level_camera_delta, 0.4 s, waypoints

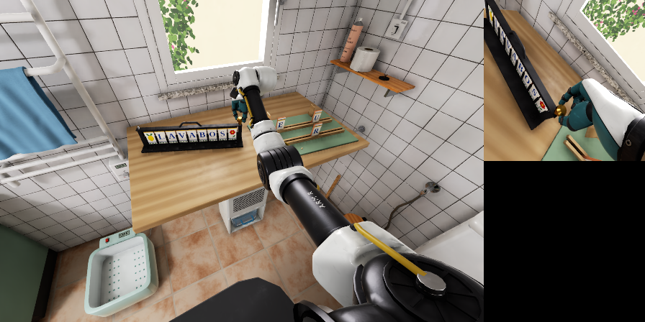R 1 442 683, 0 100 0, -59 0 81, 9, tips 7 29 125, 21 62 126, 7 45 69, -10 41 62, -22 41 56. Base. Camera 570, 1 72 70, 100 -2 0

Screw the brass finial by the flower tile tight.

R500500500500500500501t509498500i494503500m500500499r500500499l500500500 B500501500
